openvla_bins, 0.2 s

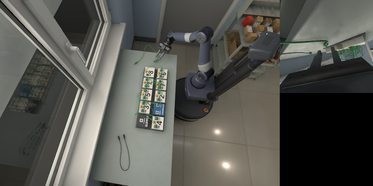R 181 -351 1346, -55 80 24, 76 60 -24, 33. Base. Camera 1935, -1 -38 -93

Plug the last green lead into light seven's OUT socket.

130 123 125 128 128 128 62 128 128 128
